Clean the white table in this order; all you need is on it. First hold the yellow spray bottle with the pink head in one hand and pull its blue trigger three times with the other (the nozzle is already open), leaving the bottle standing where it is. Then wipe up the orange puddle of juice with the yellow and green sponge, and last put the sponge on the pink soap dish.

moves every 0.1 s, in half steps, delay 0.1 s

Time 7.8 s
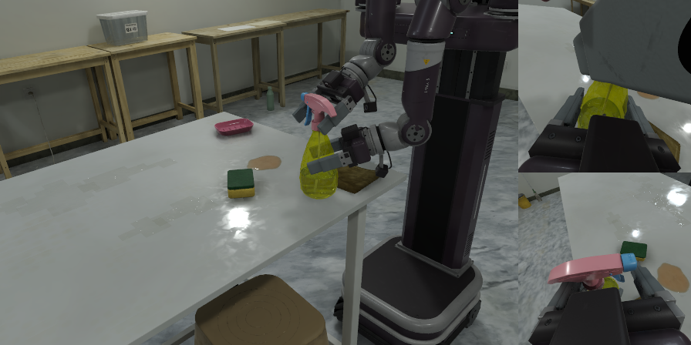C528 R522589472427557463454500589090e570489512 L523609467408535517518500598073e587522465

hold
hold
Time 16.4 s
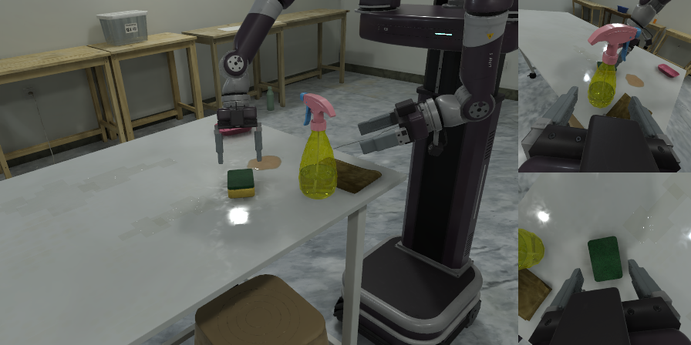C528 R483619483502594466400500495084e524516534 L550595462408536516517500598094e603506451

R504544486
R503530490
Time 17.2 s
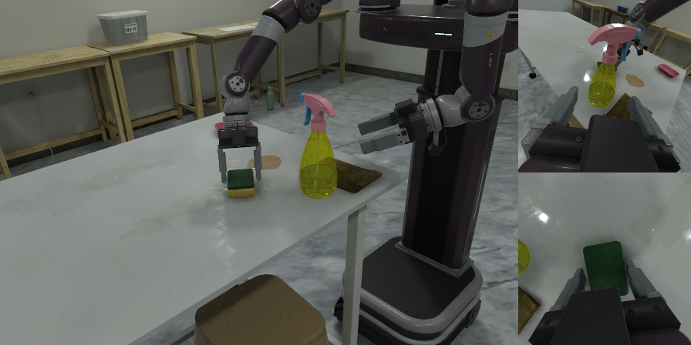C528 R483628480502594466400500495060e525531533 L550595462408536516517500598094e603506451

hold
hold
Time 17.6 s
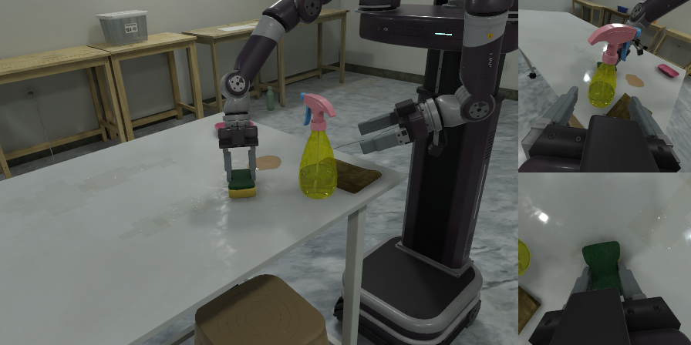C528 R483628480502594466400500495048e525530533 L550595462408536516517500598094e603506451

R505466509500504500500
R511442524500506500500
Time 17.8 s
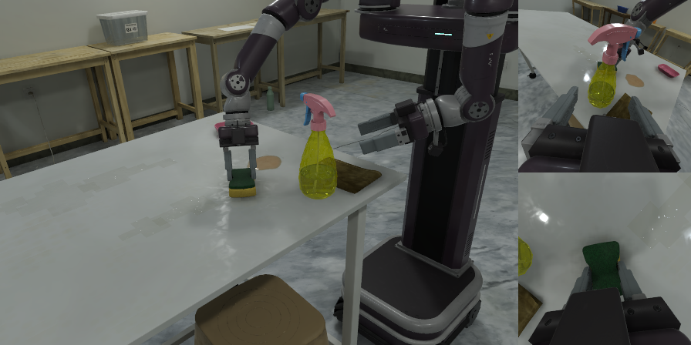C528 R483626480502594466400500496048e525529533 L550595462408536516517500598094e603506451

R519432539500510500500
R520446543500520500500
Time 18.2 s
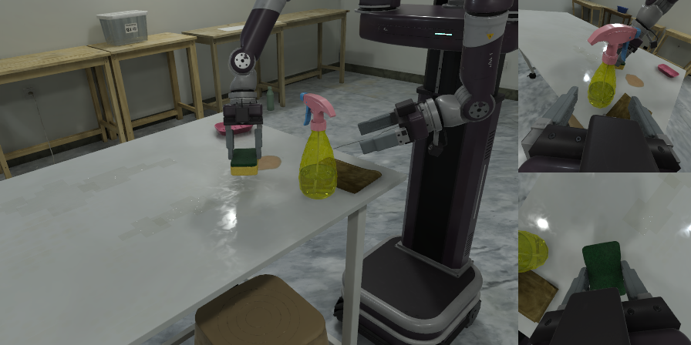C528 R486615487497594466400499507060e525510534 L550595462408536516517500598094e603506451

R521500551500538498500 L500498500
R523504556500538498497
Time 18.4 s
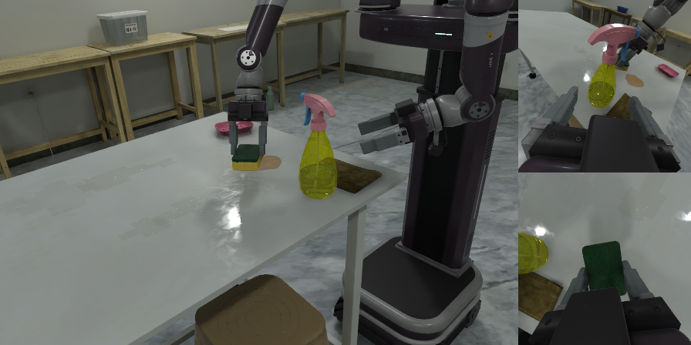C528 R488615492493594466402500520062e526506536 L550595462408536516517500598094e603506451

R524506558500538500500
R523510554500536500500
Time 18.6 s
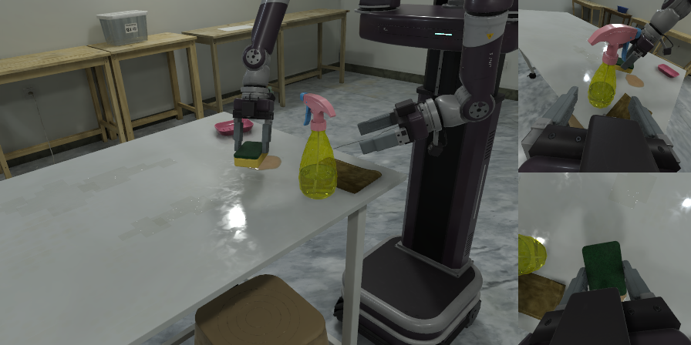C528 R490616498488594467406500534064e527503538 L550595462408536516517500598094e603506451

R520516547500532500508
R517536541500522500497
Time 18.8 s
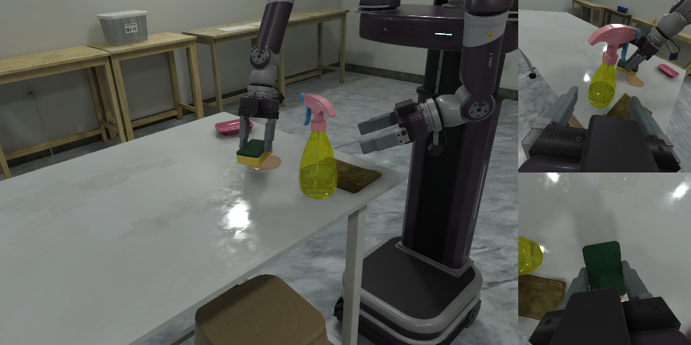C528 R492617503484594469411500546062e530502540 L550595462408536516517500598094e603506451

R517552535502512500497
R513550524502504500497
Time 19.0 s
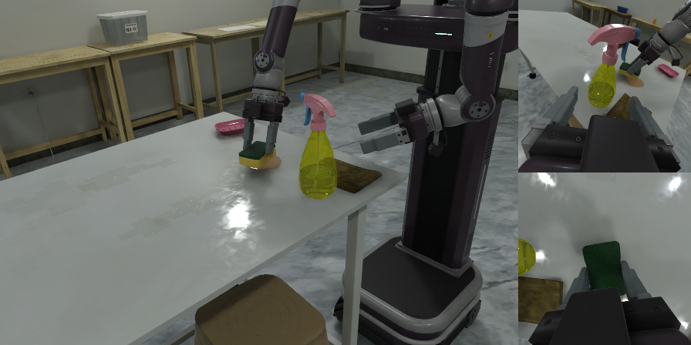C528 R494621507482594470414500552058e532505543 L550595462408536516517500598094e603506451

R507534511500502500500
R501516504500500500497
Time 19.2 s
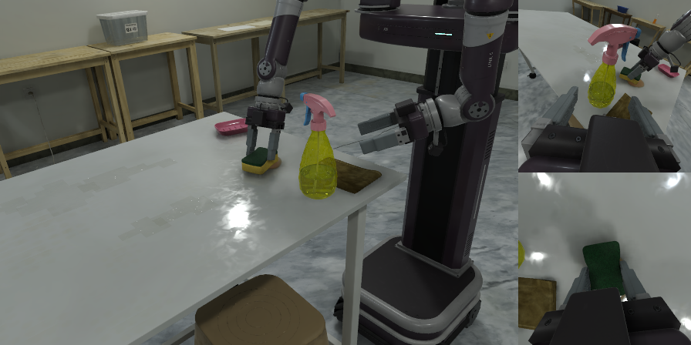C528 R495626509482594471415500553055e533510544 L550595462408536516517500598094e603506451

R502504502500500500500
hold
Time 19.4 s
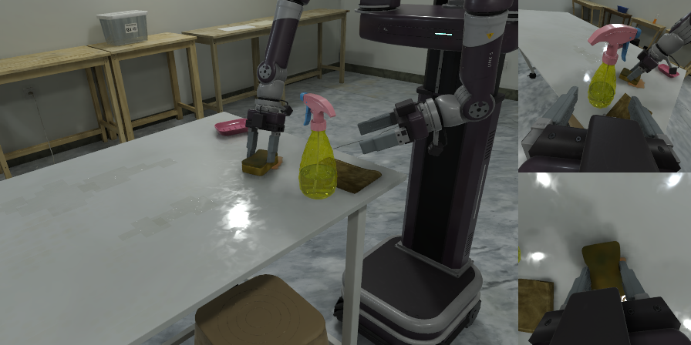C528 R495628509482594471415500553053e533512544 L550595462408536516517500598094e603506451

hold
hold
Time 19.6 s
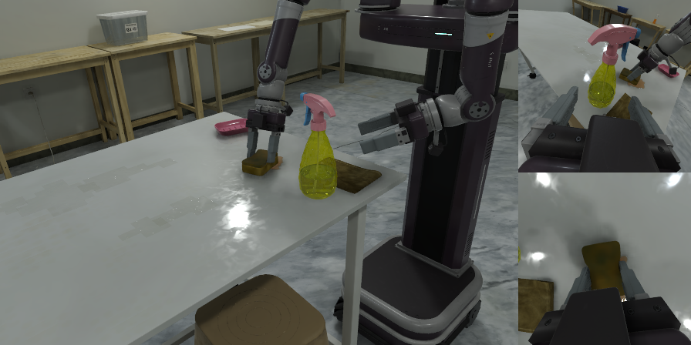C528 R495628509482594471415500553053e533512544 L550595462408536516517500598094e603506451

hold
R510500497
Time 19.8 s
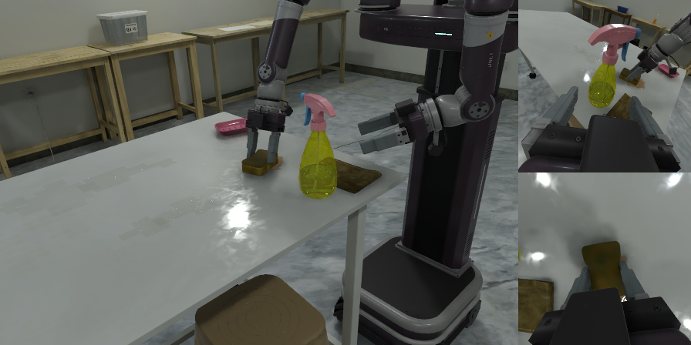C528 R495628509482594471415500553053e533512544 L550595462408536516517500598094e603506451

R523500493
R537500493
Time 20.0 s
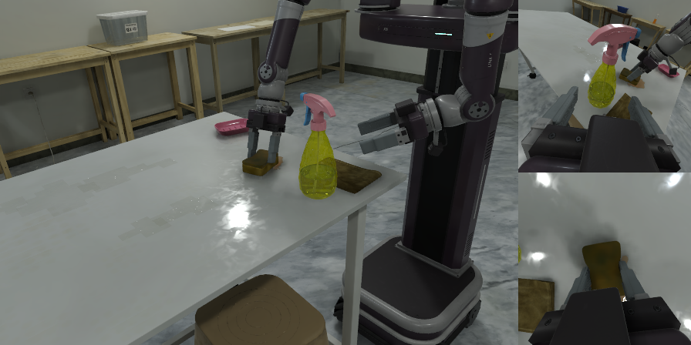C528 R496628509482594471415500553053e534512544 L550595462408536516517500598094e603506451

R549500499
R544502514
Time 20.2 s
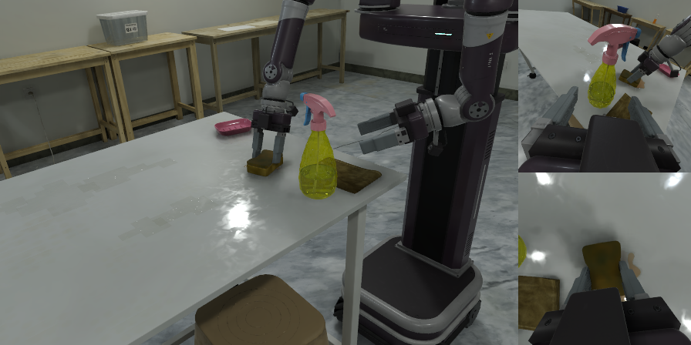C528 R500628508482594471415500553053e536512544 L550595462408536516517500598094e603506451

R530502534
R506502547
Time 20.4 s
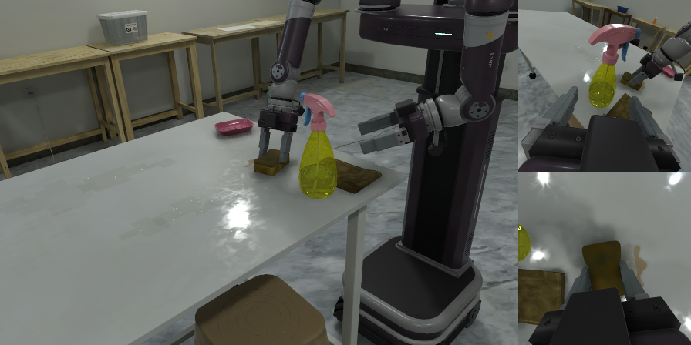C528 R504628510481594471415499553053e540512545 L550595462408536516517500598094e603506451

R483502548
R466502542
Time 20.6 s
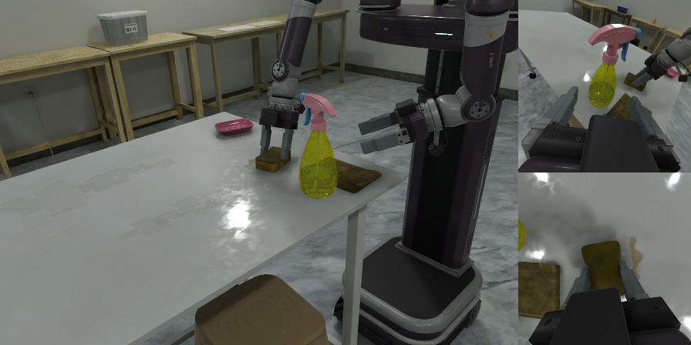C528 R504628515482594471415500553053e542512549 L551595462408536516517500598094e603506451

R457502534
R451502521
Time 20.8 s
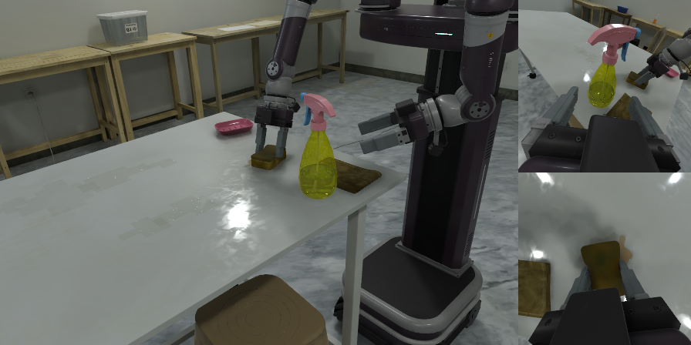C528 R500628518482594471415500553053e539512551 L550595462408536516517500598094e603506451

R449502507
R457500488
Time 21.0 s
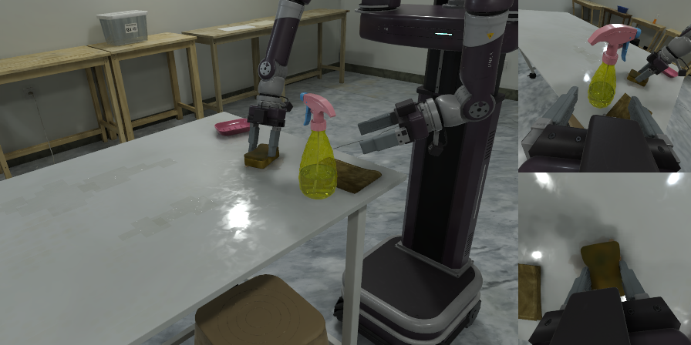C528 R495628520482594471415500553053e536513552 L550595462408536516517500598094e603506451

R476500468
R500500456
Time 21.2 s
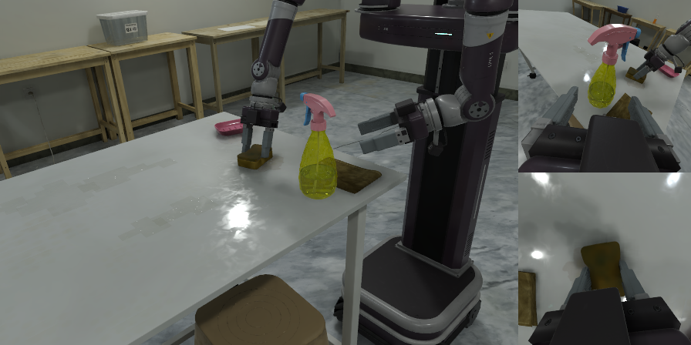C528 R491628518482594471415500553053e531513551 L550595462408536516517500598094e603506451

R522500455
R540500459
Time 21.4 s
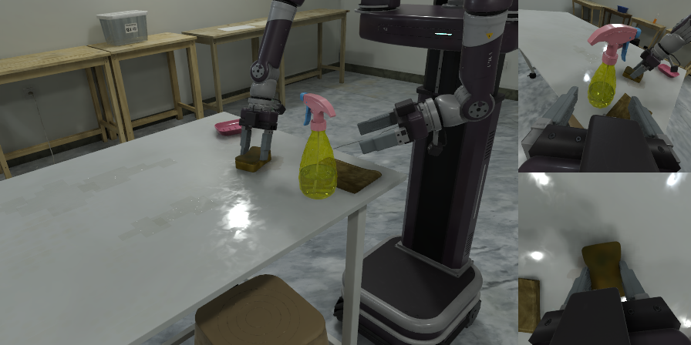C528 R491628514482594471415500553053e531513548 L550595462408536516517500598094e603506451

R549500468
R555500483
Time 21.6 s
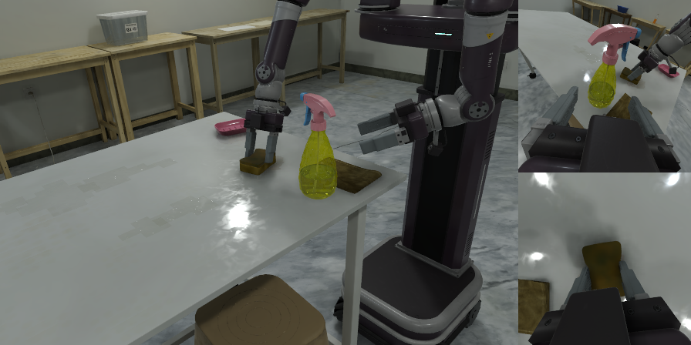C528 R495628510481594472415499553053e533513545 L550595462408536516517500598094e603506451

R557502498 L502498502
R544502516
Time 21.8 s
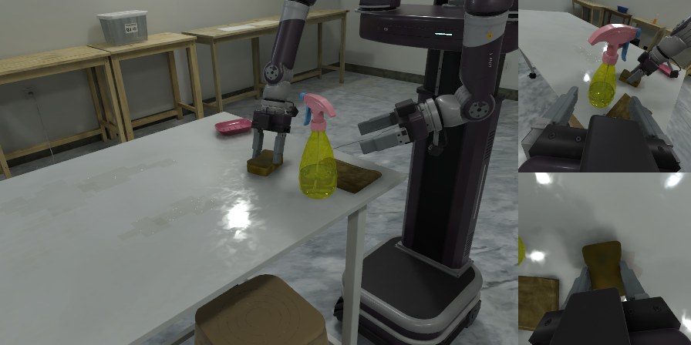C528 R500628508481594472415499553053e537513544 L550595462408536516517500598094e603506451

R523502536
R498502546
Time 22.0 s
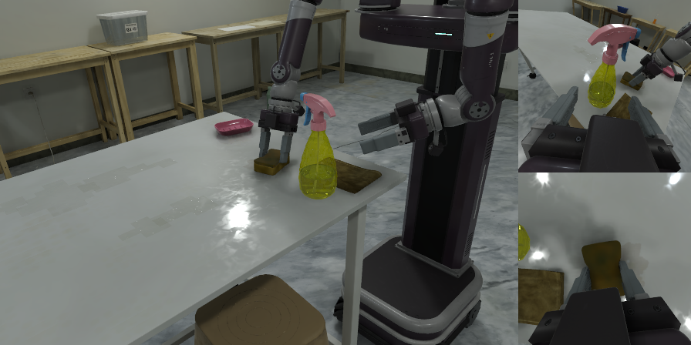C528 R504628510481594471415499553053e541513546 L550595462408536516517500598094e603506451

R476502545
R461502535
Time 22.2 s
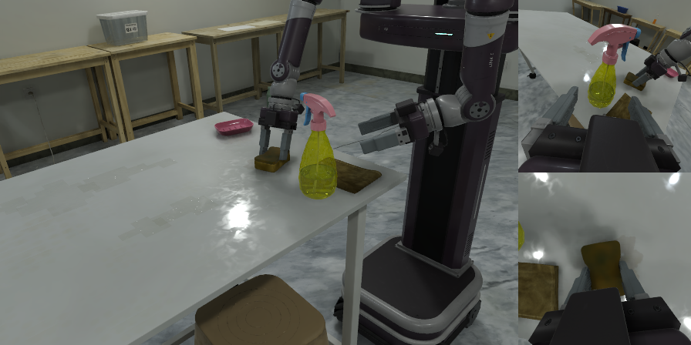C528 R503628515482594471415500553053e542513549 L551595462408536516517500598094e603506451

R452502524
R457502504
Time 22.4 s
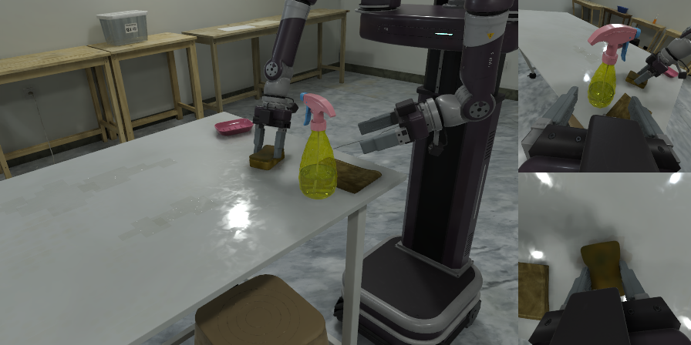C528 R499628518482594471415500553053e539513551 L550595462408536516517500598094e603506451

R472502480
R494500467
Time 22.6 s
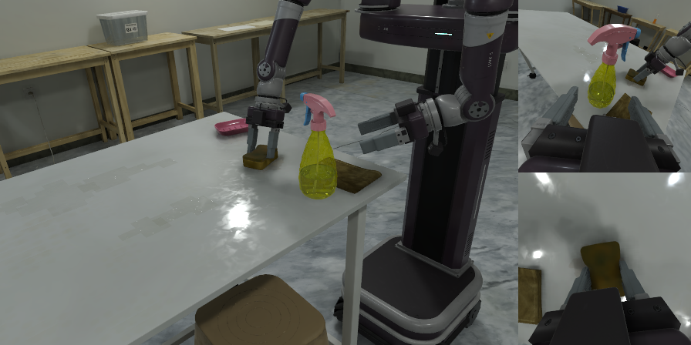C528 R494629518482594471415500553053e535513551 L550595462408536516517500598094e603506451

R517500468
R523500479
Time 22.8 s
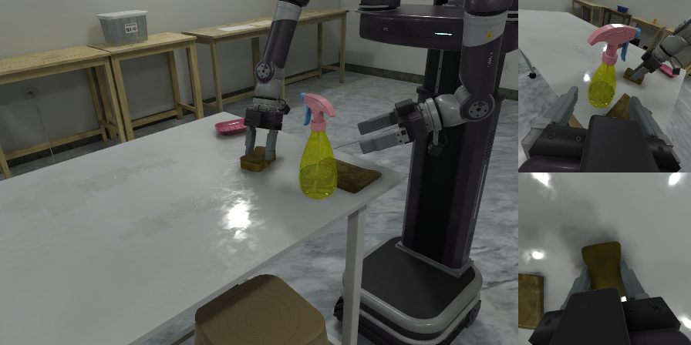C528 R494628514482594471415500553053e534513549 L550595462408536516517500598094e603506451

hold
hold
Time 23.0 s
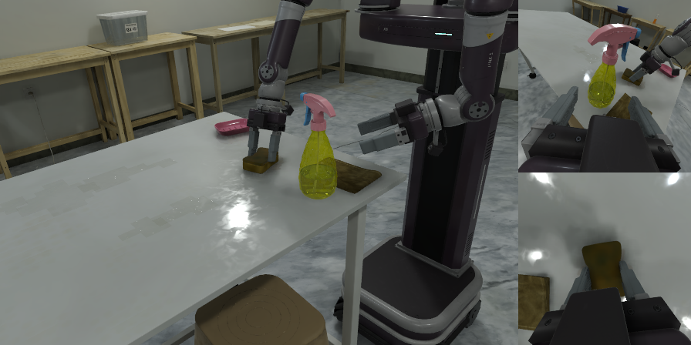C528 R496628512482594471415500553053e535513547 L550595462408536516517500598094e603506451

hold
hold
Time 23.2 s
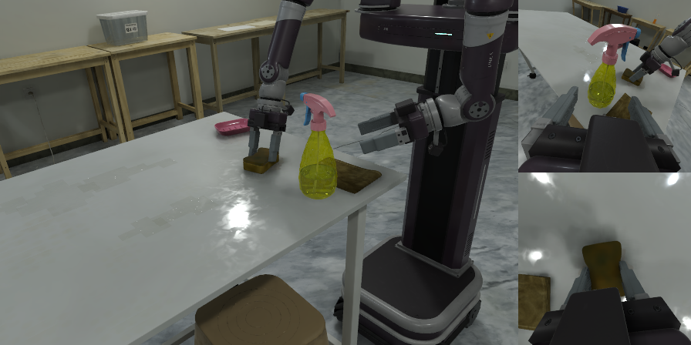C528 R496628512481594471415499553053e536513547 L550595462408536516517500598094e603506451

R504488503
R501470506500502500500
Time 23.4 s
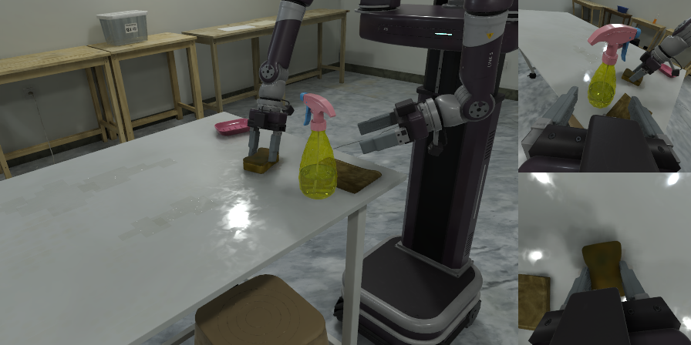C528 R496628512482594471415500553053e536513547 L550595462408536516517500598094e603506451

R495446522500506500497
R489432537500508500496
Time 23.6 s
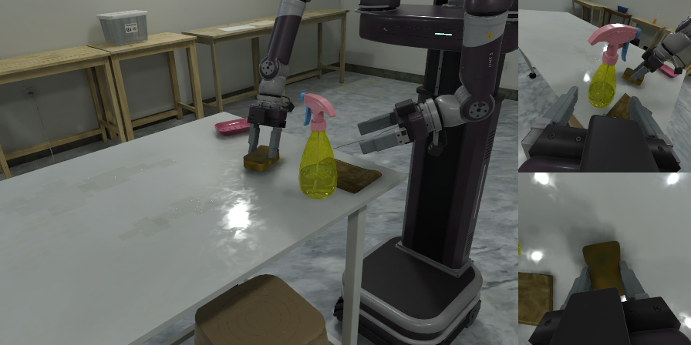C528 R496625513481594471416500554053e536511548 L550595462408536516517500598094e603506451

R484444556500514500500
R478466570500522498500
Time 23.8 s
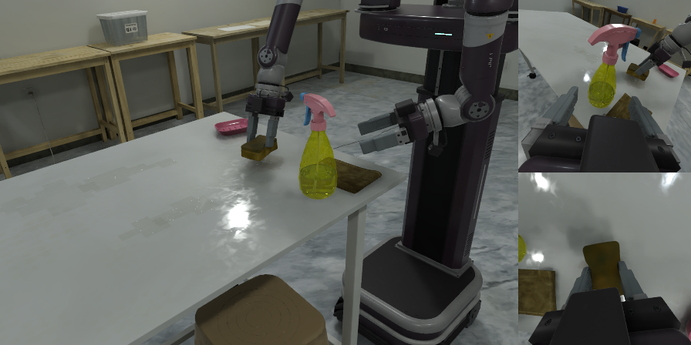C528 R495617517480594472418499557050e536504550 L550595462408536516517500598094e603506451

R474486585500526498500
R468494599500526500500
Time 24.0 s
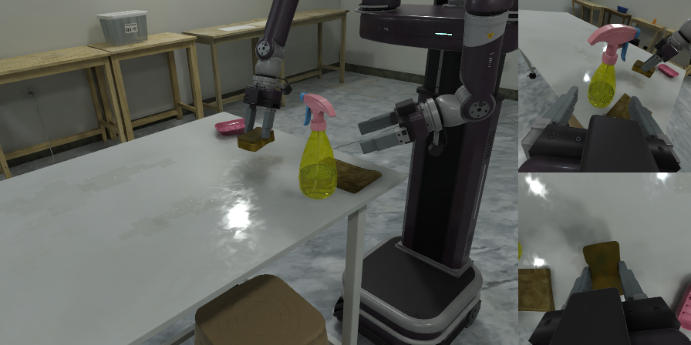C528 R492615525478594474423500564050e536501554 L550595462408536516517500598094e603506451

R467498607500524500500
R467498608500524500500
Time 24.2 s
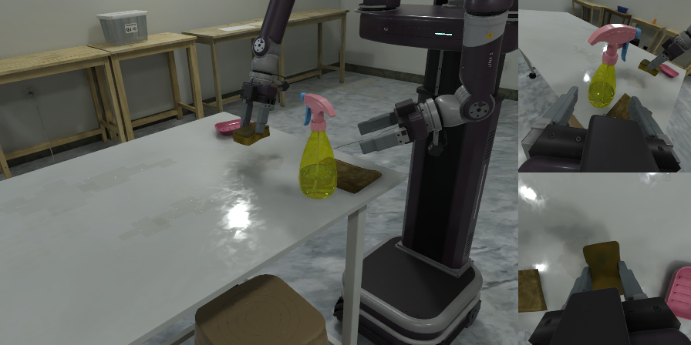C528 R489615535476594475429500570050e536500560 L550595462408536516517500598094e603506451

R467496607502526500500
R469498607502526500500
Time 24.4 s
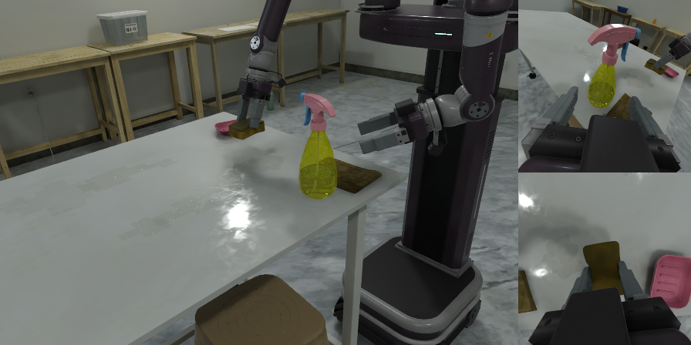C528 R485615546474594477435501576050e535500566 L550595462408536516517500598094e603506451

R469498607502526500500
R467498607502526500500
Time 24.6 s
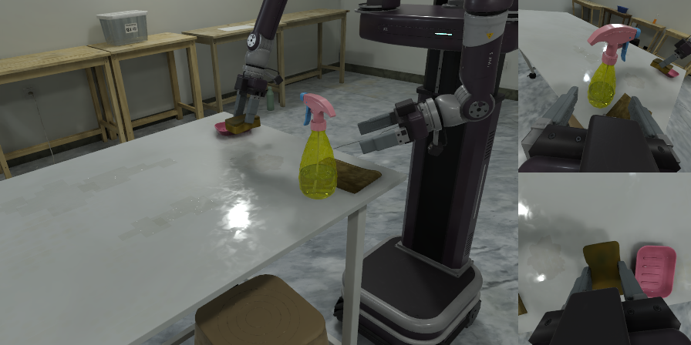C528 R482614557472594480443501582050e533500572 L550595462408536516517500598094e603506451

R470496603500524500500e475498551
R473496593500522500500
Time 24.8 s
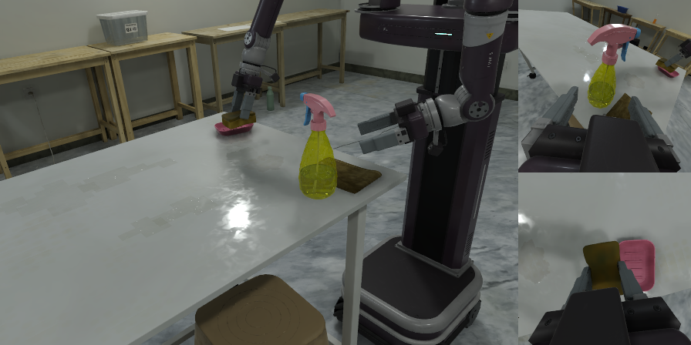C528 R479614568471594482450501587050e532500577 L550595462408536516517500598094e603506451

R480498572502518500500
R488498547502512500500
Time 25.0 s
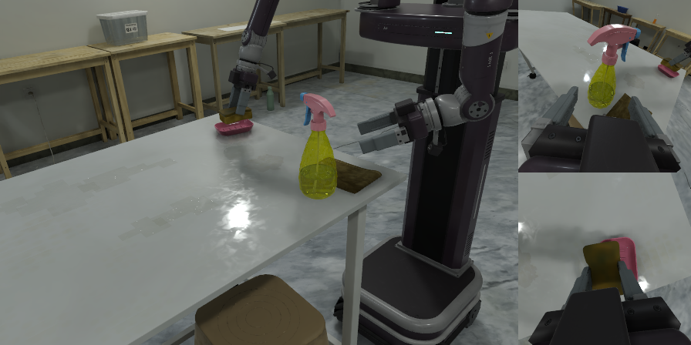C528 R476614577470594484457501590050e529500583 L550595462408536516517500598094e603506451

R495496524
hold
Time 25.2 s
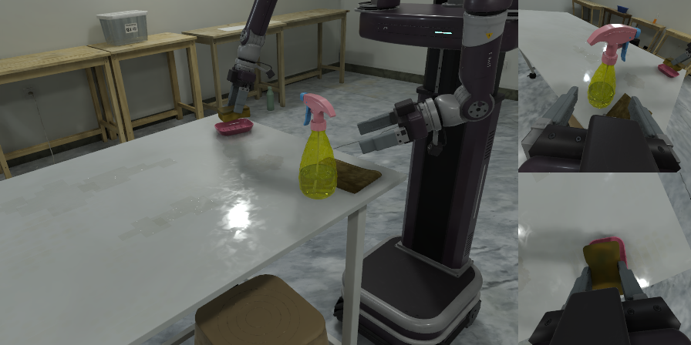C528 R475614581469594485460501591050e528500585 L550595462408536516517500598094e603506451

hold
hold
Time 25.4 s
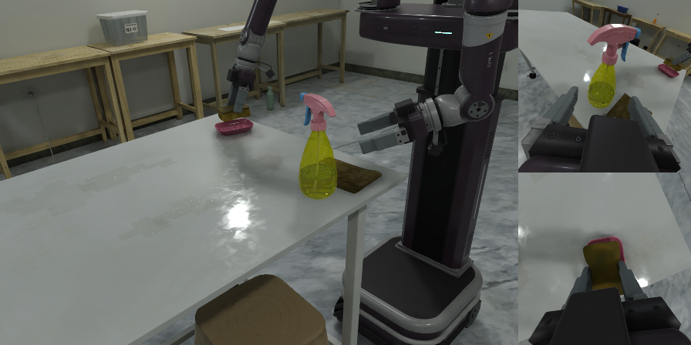C528 R475614581469594486460501592050e528500586 L550595462408536516517500598094e603506451

R502510502
R500526502
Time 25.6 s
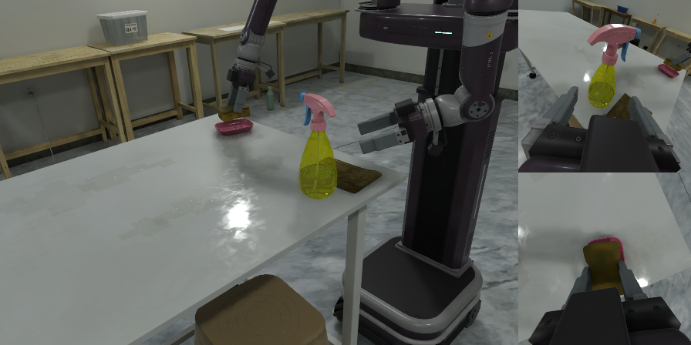C528 R475614581469594486460501592050e528500586 L550595462408536516517500598094e603506451

R500538502
R498542500
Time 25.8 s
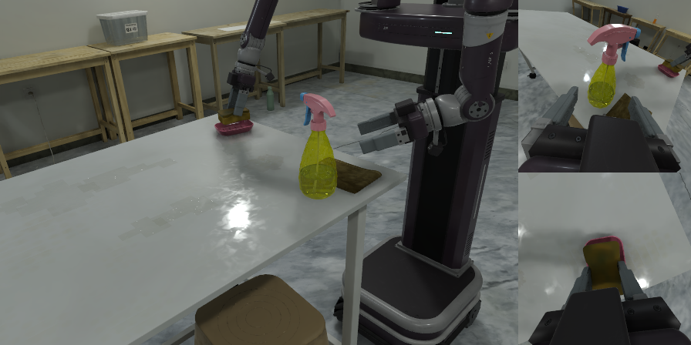C528 R475618581469594486460501592050e528502586 L550595462408536516517500598094e603506451

R500536500
R500526500
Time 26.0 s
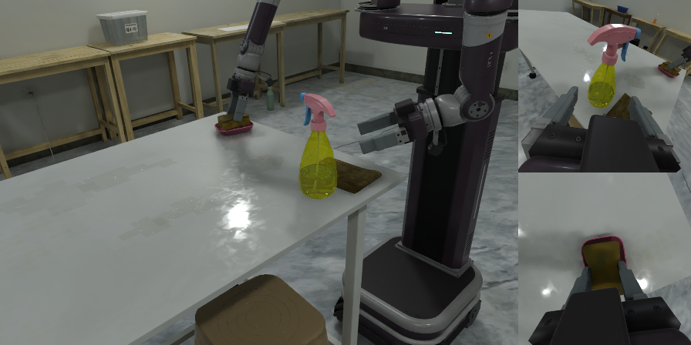C528 R474623581469594486460501592050e527507586 L550595462408536516517500598094e603506451

R502512500
R502504500
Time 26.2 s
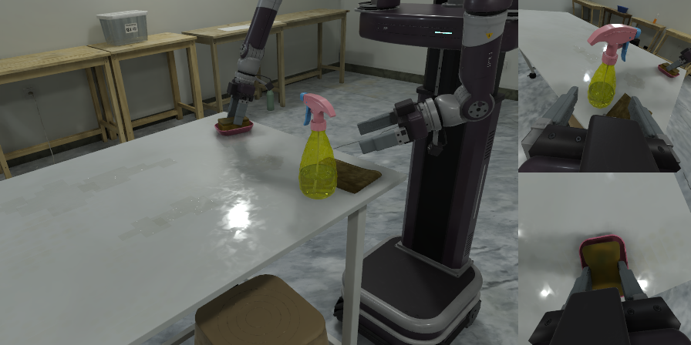C528 R474625581469594486460501592050e527510586 L550595462408536516517500598094e603506451

hold
hold
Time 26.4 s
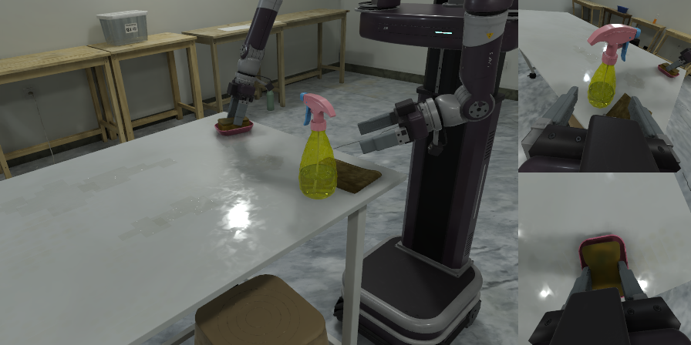C528 R474625581469594486460501592050e527511586 L550595462408536516517500598094e603506451

R502494500500500500490
R502488500500500500521
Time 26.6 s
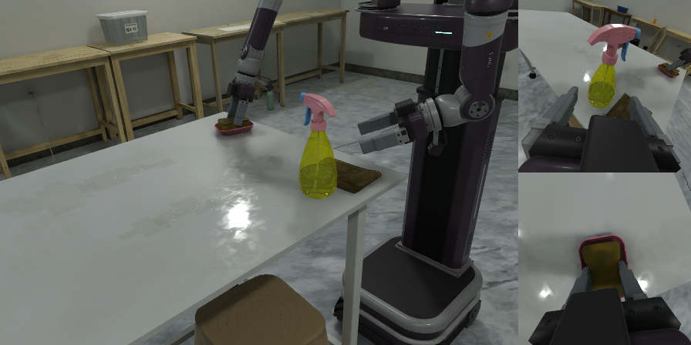C528 R474625581469594486460501592046e527511586 L550595462408536516517500598094e603506451

hold
hold
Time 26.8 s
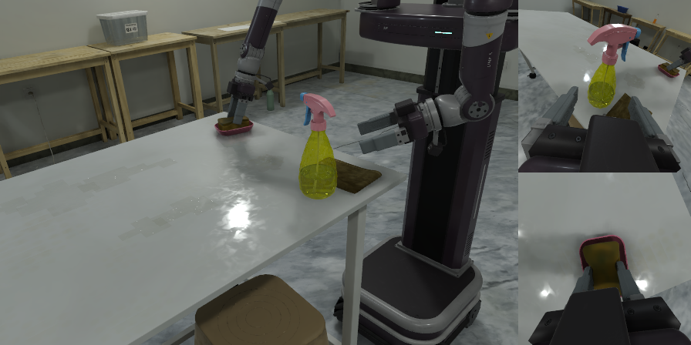C528 R474624581469594486460501592060e527510586 L550595462408536516517500598094e603506451

hold
R504494501
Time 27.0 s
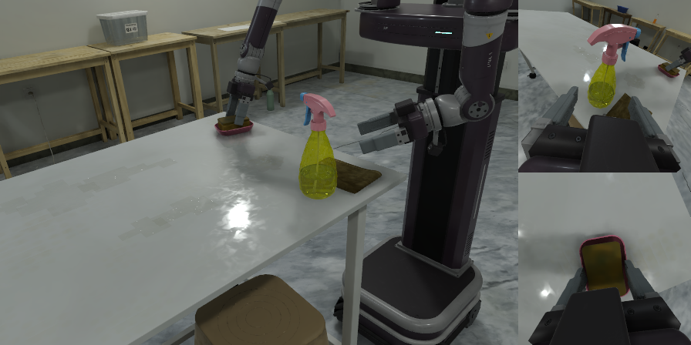C528 R474624581469594486460501592071e527509586 L550595462408536516517500598094e603506451

R508482501
R514466504500500500503
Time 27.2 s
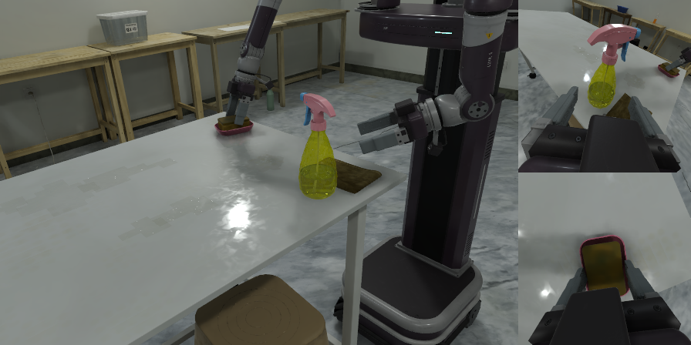C528 R474624581469594486460501592071e527509586 L550595462408536516517500598094e603506451

R523440509
R530418514500500500515
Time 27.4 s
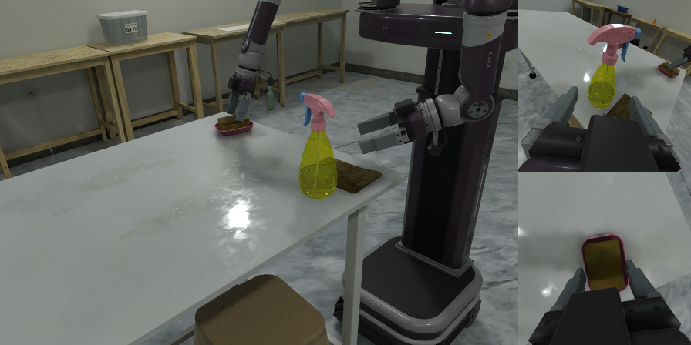C528 R476619582469594486460501592074e528506586 L550595462408536516517500598094e603506451

R534406515
R535410513500500500505
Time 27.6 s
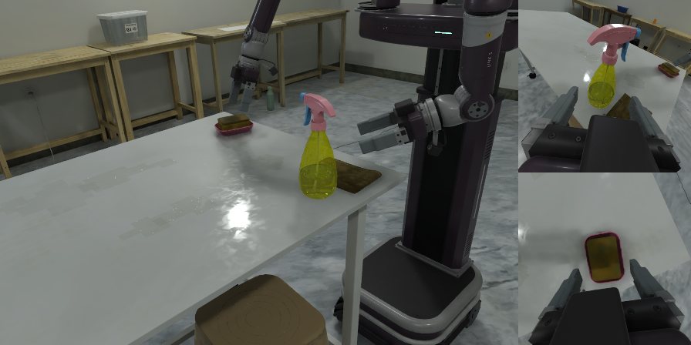C528 R479610583468594486460500592089e532498587 L550595462408536516517500598094e603506451

R529430510
R519454507
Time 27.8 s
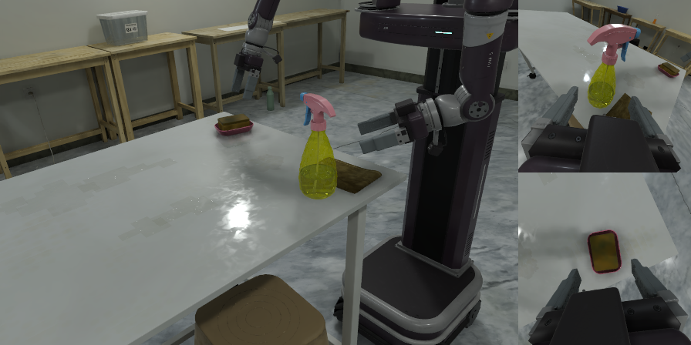C528 R482601585468594486460500592094e536490587 L550595462408536516517500598094e603506451

R512478504
hold
